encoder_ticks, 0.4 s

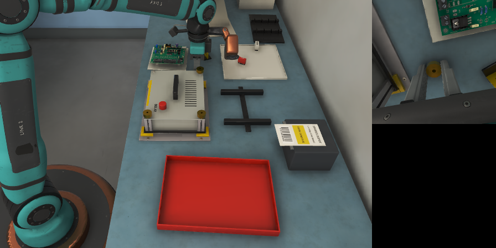R joints -46 9 105 0 66 43, 514 473 12, 0 0 -100, -5 100 0, 23. Camera 582 -466 671, -8 70 -70, 99 11 0
1523,2145,3244,2050,2803,2537,23

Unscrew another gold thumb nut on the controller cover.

1523,2145,3244,2049,2804,2538,42
